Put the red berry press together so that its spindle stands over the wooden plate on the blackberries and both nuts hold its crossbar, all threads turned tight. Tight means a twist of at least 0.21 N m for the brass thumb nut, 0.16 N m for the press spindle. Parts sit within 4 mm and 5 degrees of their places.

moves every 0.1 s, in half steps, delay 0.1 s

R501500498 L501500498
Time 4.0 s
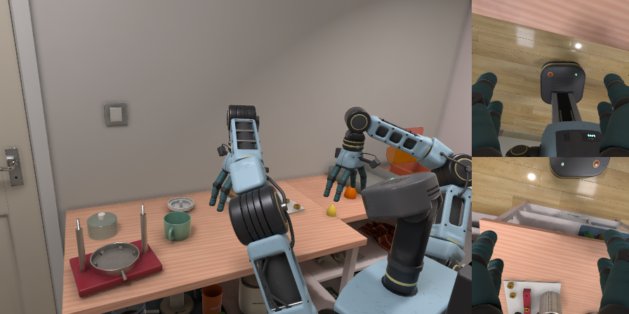C519 R587604486500600500419500441112t519434631i519566631m481566631r481434631e655579468 L503601457500600500581500559112t519566631i519434631m481434631r481566631e512575387

L501498498
L501496498
L501494496
Re501492502 L501490496e500490500
L501488496e498486499
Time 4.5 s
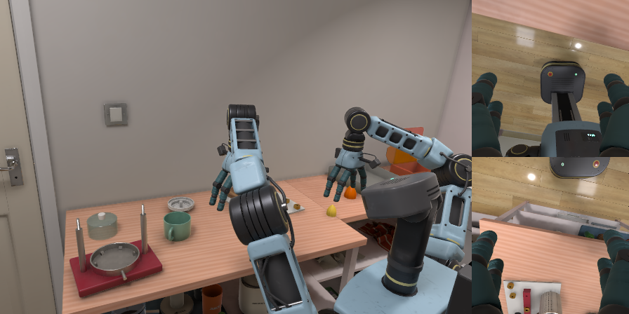C519 R587604486500600500419500441112t519434631i519566631m481566631r481434631e655579468 L503600457500600499581500559112t519566631i519434631m481434631r481566631e512575387

Re507486504 L501484498e498480499
Re507486506 L501482498e498480501
Re507484506 L501476498e499478502
Re507482506 L501474498e499476502
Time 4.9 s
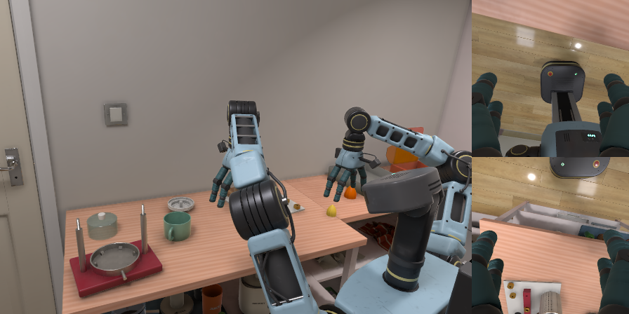C519 R587604486500600500419500441112t519434631i519566631m481566631r481434631e656577468 L503598457500600499581500559112t519566631i519434631m481434631r481566631e512572387

Re509480507 L499470498e499472502
Re509478507 L499468498e499470502
R501500496e510476509 L501466496e499466502
Re510474509 L501462496e499464502
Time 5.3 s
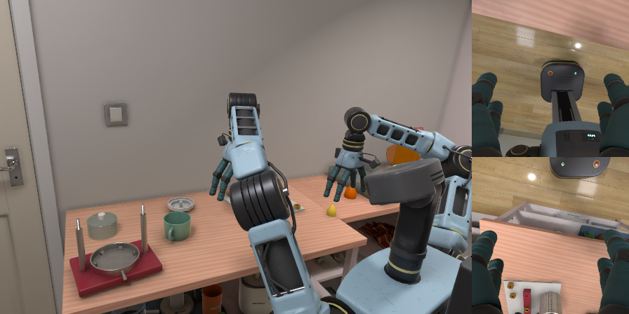C519 R587604486500600500419500441112t519434631i519566631m481566631r481434631e657574469 L503593457500600500581500559112t519566631i519434631m481434631r481566631e512568387

Re510470509 L501460496e499460502
R501500498e510468509 L501456498e499458502
Re510466509 L501454498e499456502
Re509466511 L501452498e499454502
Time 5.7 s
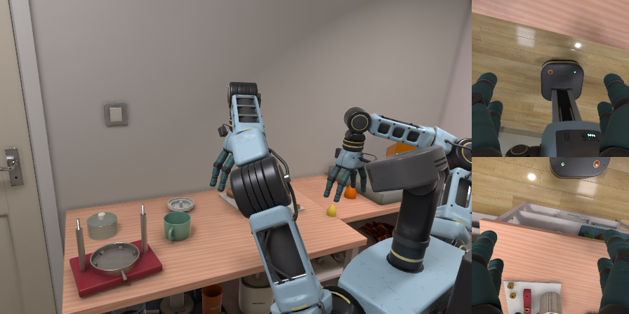C519 R587604486500600500419500441112t519434631i519566631m481566631r481434631e659569470 L503586457500600499581500559112t519566631i519434631m481434631r481566631e512561387

Re509464511 L501450498e499452502
Re509462513 L501448498e499448502
Re507460512 L501446496e499446502
Re507460512 L499446496e499446502
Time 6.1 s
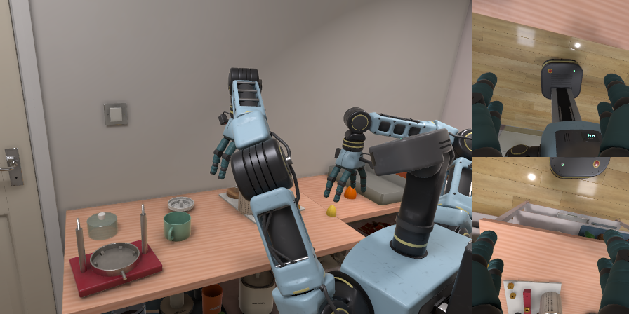C519 R587604486500600500419500441112t519434631i519566631m481566631r481434631e661563472 L503577457500600499581500559112t519566631i519434631m481434631r481566631e512553387

Re505460512 L499444496e499448502
Re505460512 L499442498e501448504
Re505460512 L501440498e501448504
Re503458511 L501440498e503448505
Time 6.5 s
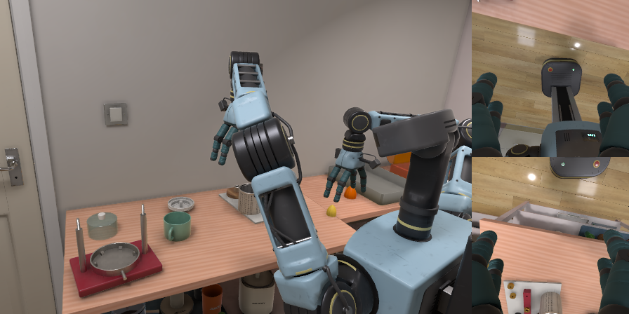C519 R587604486500600500419500441112t519434631i519566631m481566631r481434631e662557474 L503568457500600499581500559112t519566631i519434631m481434631r481566631e512544387

Re501458511 L501440496e503448505
Re501458511 L501440496e503448505
Re501458513 L501442496e501448504
Re499458512 L501442496e499448504
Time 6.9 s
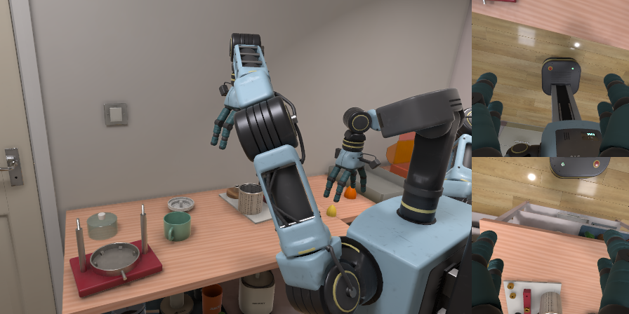C519 R587604486500600500419500441112t519434631i519566631m481566631r481434631e663550476 L503558457500600500581500559112t519566631i519434631m481434631r481566631e512535388

Re499458512 L501444498e499448504
Re497456512 L499444498e499448504
Re497456512 L499446498e501446502
Re494456513 L499446496e499446502
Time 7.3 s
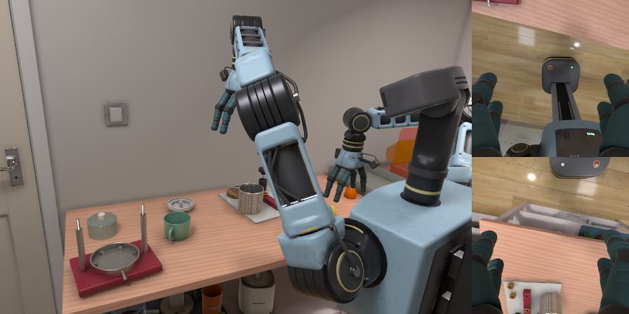C519 R587604486500600500419500441112t519434631i519566631m481566631r481434631e663543478 L503548457500600499581500559112t519566631i519434631m481434631r481566631e512526388

Re494456513 L501446496e499446502
Re492456512 L501446496e499446502
Re490454512 L501444496e499448502
Re490454514 L501446496e499448502
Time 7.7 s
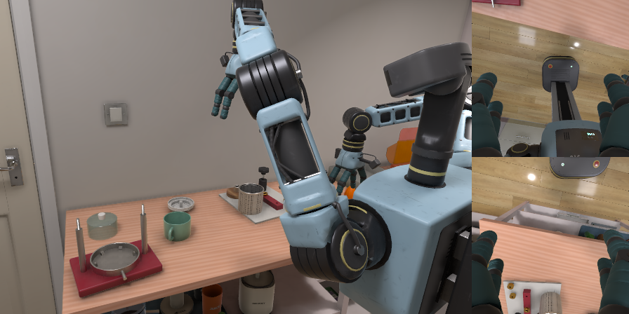C519 R587604486500600500419500441112t519434631i519566631m481566631r481434631e662535480 L503539457500600499581500559112t519566631i519434631m481434631r481566631e512517388

Re488454513 L501446496e499448502
Re488454513 L499448496e499448502
Re486454513 L499448496e499448502
Re485456515 L499448496e499448502
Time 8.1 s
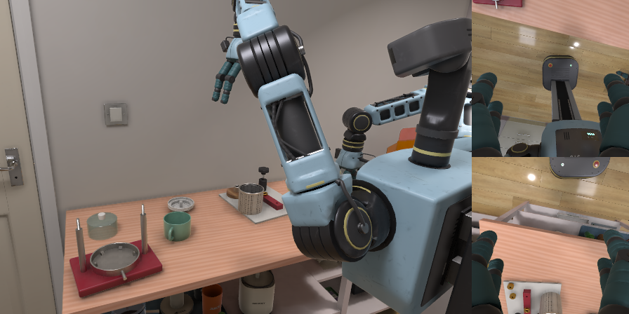C519 R587604486500600500419500441112t519434631i519566631m481566631r481434631e660527482 L503530457500600499581500559112t519566631i519434631m481434631r481566631e512508388

Re484456514 L501450498e498448501
Re481454515 L501452498e498446499
R501496496e479454515 L501456498e496446499
Re482458514 L501458496e498452499
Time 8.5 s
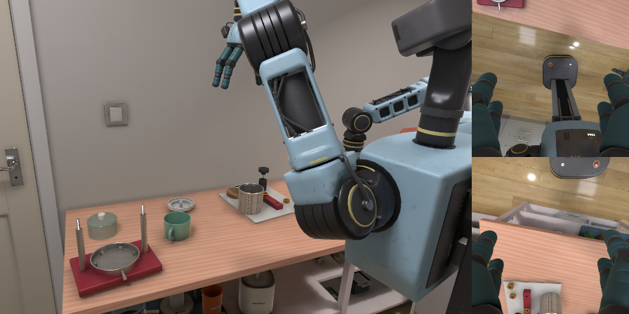C519 R587604486500600500419500441112t519434631i519566631m481566631r481434631e658520484 L503522457500600499581500559112t519566631i519434631m481434631r481566631e512499388

Re482466512 L501462496e498460499
Re485470510 L499464496e499466502
Re485474510 L499466496e499470502
Re485476508 L499468496e499472504
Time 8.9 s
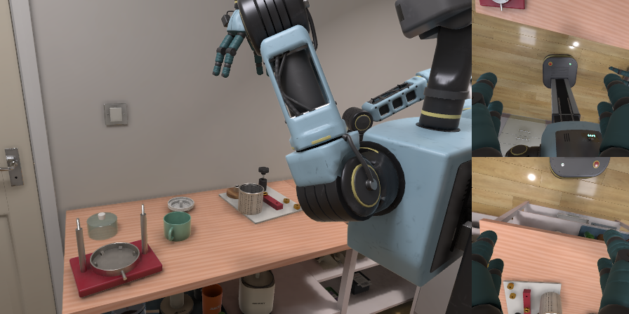C519 R587604486500600500419500441112t519434631i519566631m481566631r481434631e655513486 L503516457500600499581500559112t519566631i519434631m481434631r481566631e512491387

Re487480509 L501472496e499476504
Re488482507 L501476496e499478504
L501480496e501482504
L501482496e501484504
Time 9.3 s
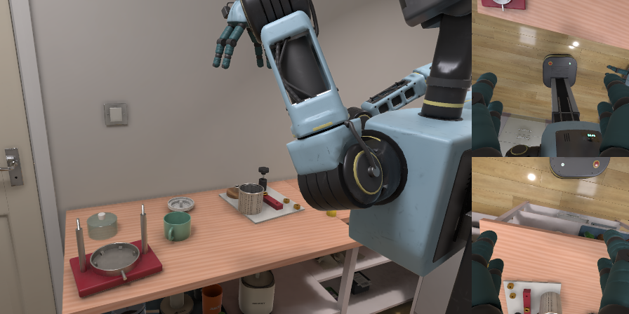C519 R587604486500600500419500441112t519434631i519566631m481566631r481434631e653510488 L503512457500600499581500559112t519566631i519434631m481434631r481566631e512486387

L501484496e501488504
R499496498 L501488496e499492504
Le499496504
L499496496
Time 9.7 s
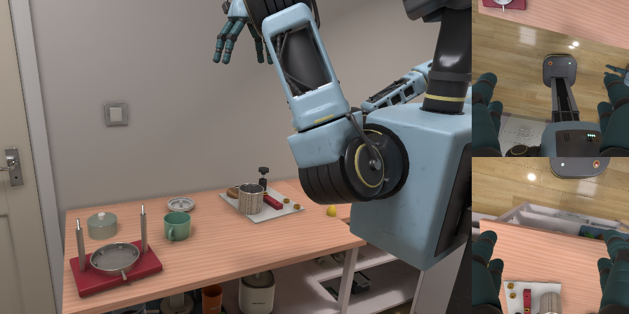C519 R587604486500600500419500441112t519434631i519566631m481566631r481434631e651508488 L504509457500600499581500559112t519566631i519434631m481434631r481566631e512484387

hold
hold
hold
B500500501
B502498507
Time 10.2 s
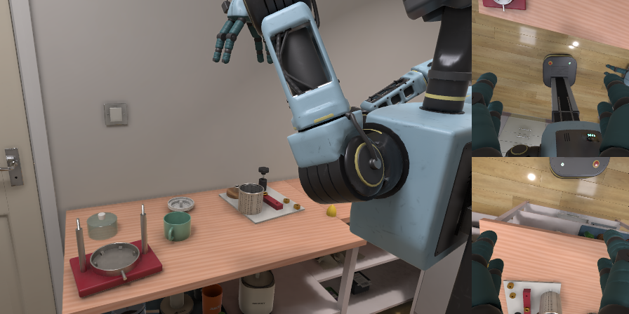C519 R587604486500600500419500441112t519434631i519566631m481566631r481434631e651507488 L503509457500600499581500559112t519566631i519434631m481434631r481566631e512483387

B505495517
B508492529
B510490539
B513487549
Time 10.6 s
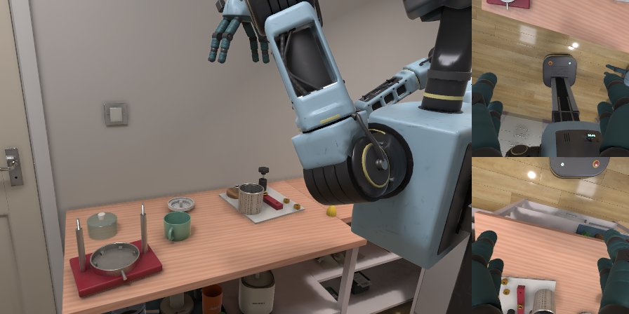C519 R582604488500600500423500437112t519434631i519566631m481566631r481434631e647507493 L500509455500600500577500563112t519566631i519434631m481434631r481566631e512484386

B516484558
B519482566
B520482572
B521481578
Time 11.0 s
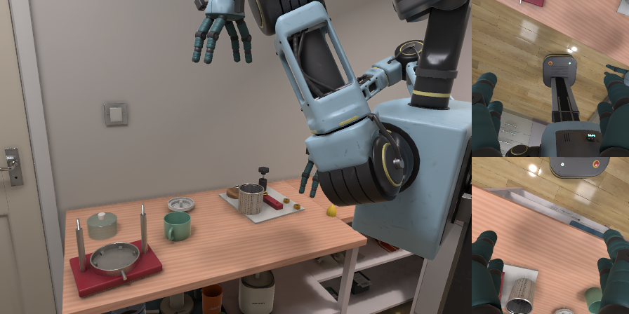C519 R565604494500600500435500424112t519434631i519566631m481566631r481434631e630507509 L490509447500600499565500576112t519566631i519434631m481434631r481566631e514484381

B522479581
B524478583
B524479584
R502500499 B523479583
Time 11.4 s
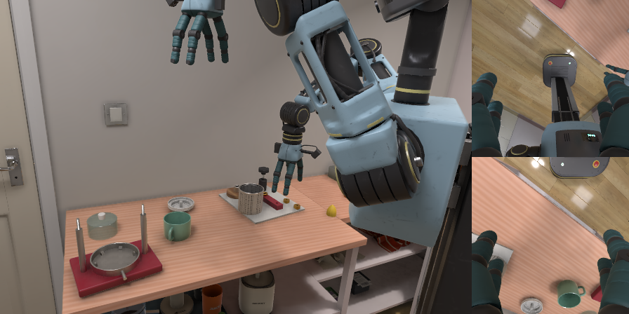C519 R541604496500600500454500411112t519434631i519566631m481566631r481434631e601507525 L479509433500600500546500589112t519566631i519434631m481434631r481566631e517483375

B522480580
B521480576
B520482570
B517484563
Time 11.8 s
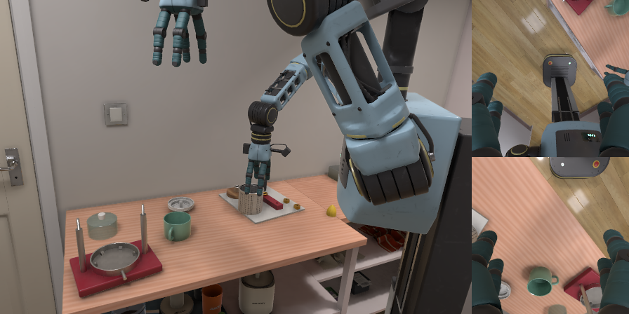C519 R518604493500600500475500403112t519434631i519566631m481566631r481434631e569507535 L471509418500600500525500597112t519566631i519434631m481434631r481566631e522483369

B515486555
B512488546
B510490536
B507493525
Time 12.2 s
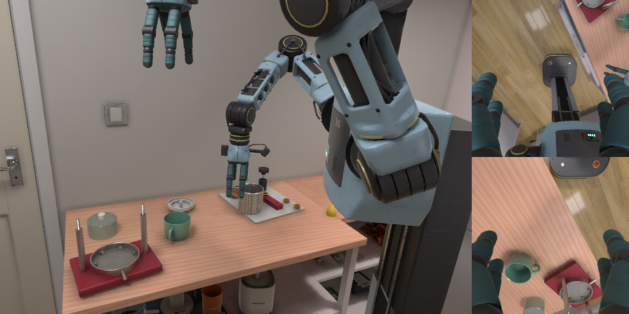C519 R503604488500600500490500401112t519434631i519566631m481566631r481434631e546507538 L468509407500600500510500600112t519566631i519434631m481434631r481566631e526483366

B503496513
hold
B500500501
B501500503
